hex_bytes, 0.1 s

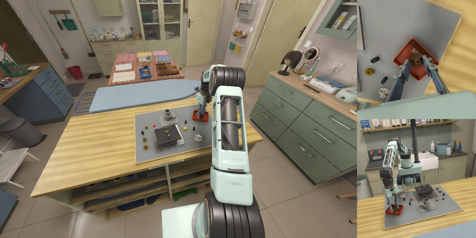R 164 608 685, -1 100 0, 69 0 73, 40. Base. Camera 649, 0 69 72, 100 0 0

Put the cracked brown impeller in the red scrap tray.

7F77EC7917FC80080EB5D800800800
